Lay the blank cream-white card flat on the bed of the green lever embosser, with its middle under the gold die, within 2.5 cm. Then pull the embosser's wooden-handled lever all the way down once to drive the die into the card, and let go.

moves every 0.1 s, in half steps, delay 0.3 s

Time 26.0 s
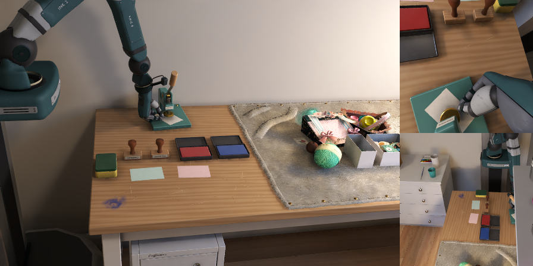C529 R471688614553568552455574450000t515539625i517550625m506543569e427550585

R483482484t500499500i499504501m500500501
R475464478t499488500i498514501m500500504
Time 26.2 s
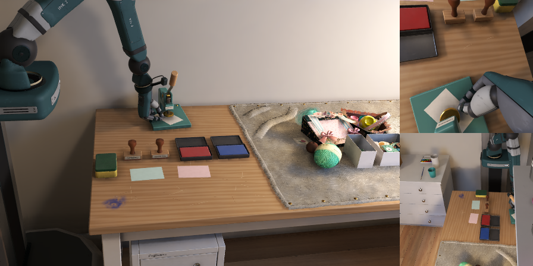C529 R471689614553568552455574450000t515539624i518550625m506543569e427550585

R475448476501500498500t500482500i498521500m500500505
R477438475502492493500t500484500m500500504
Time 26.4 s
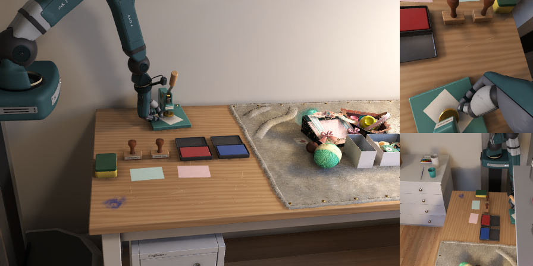C529 R469687613553568552455574450000t515539624i517552625m506543569e426548584

R482434474501482489500
R492442477502476485500
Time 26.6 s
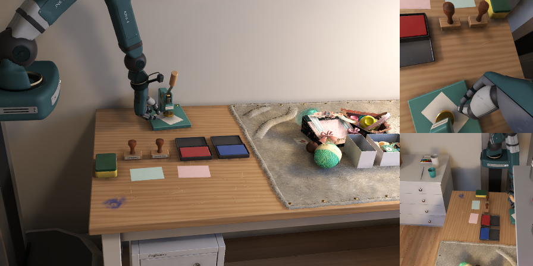C529 R467682610553567552455574450007t515530624i516562626m506543572e422543581

R502454483501472481500
R507458488500470479500i500501500
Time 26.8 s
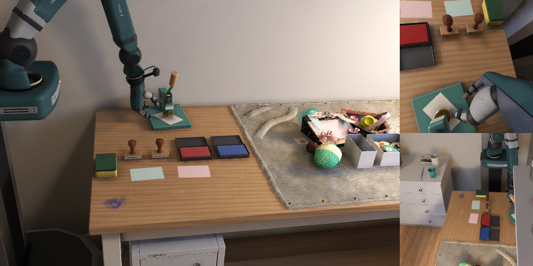C529 R464674608552564556462576448020t515522624i515571625m506543574e418537577

R508458490500472479500
R505460488499472480500
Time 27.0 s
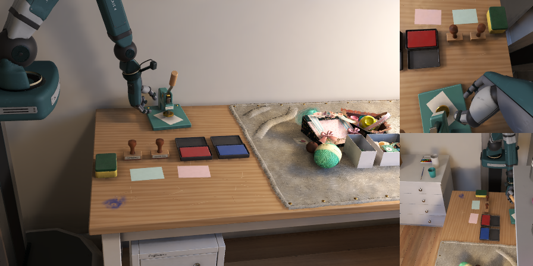C529 R464669606551561561472579445022t515521624i515572625m506543574e414534573

R505460488496472478500t500501500
R507460488496472478500
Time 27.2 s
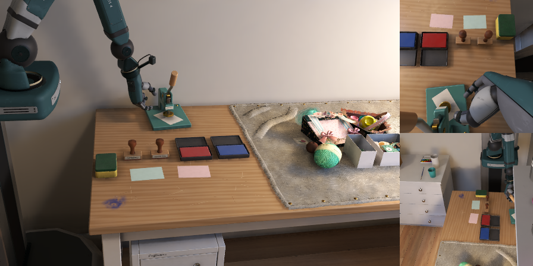C529 R465665605548557567484580443022t515521624i515573625m506543574e411531570

R507460488496474476500
R505460488494474477500i500499500
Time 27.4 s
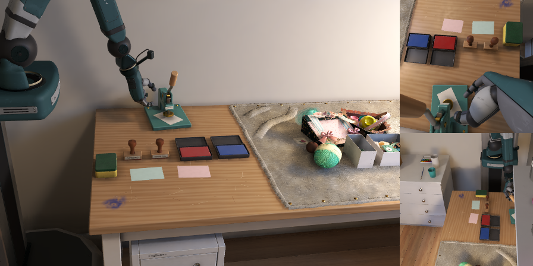C529 R465660604545554571497580441022t515521624i515573625m506543574e408529567

R508460490494474477500
R522462496494480479500
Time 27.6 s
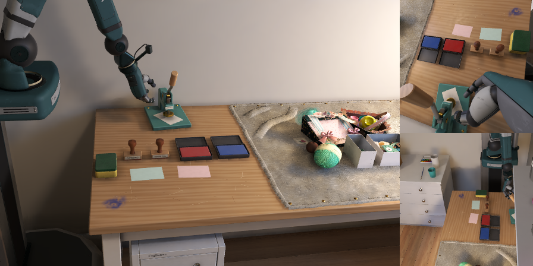C529 R466656603543552574510579440022t515522624i515573625m506543574e405527565

R534466503496486485500
R539474508496494493500
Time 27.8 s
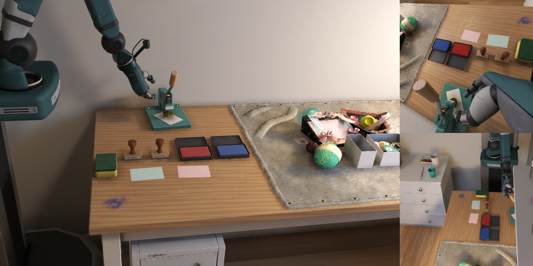C529 R466652602540550577522576439021t515522624i516573625m506543574e402525562

R538484510
R525492508
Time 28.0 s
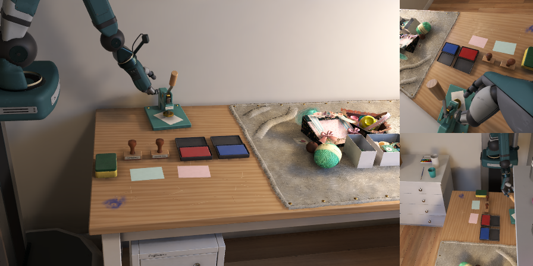C529 R469648603538549578530573439021t515522624i516572625m506543574e401525561

hold
hold
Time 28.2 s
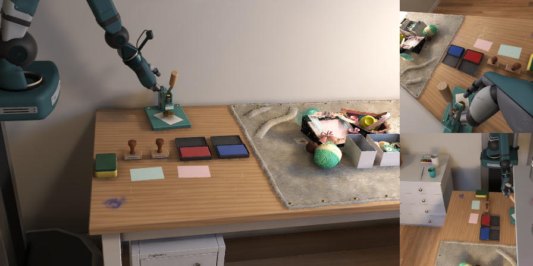C529 R474646604538550578531573439021t515522624i516572625m506543574e402525561

hold
R516500504
